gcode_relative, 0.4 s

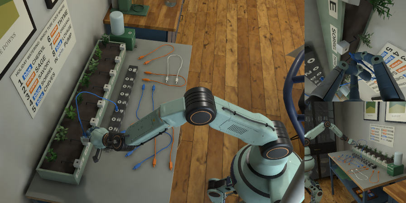R 751 27 976, 81 -30 -51, 45 -24 86, 17, tips 0 27 104, 10 1 144, -11 2 144. Base. Camera 342 663 2072, 11 -63 -77, -98 -17 1

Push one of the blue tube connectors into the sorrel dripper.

G91 G1 X1.5 Y0.3 Z-9.5 A0.2 B-0.7 C-0.1 S1.3
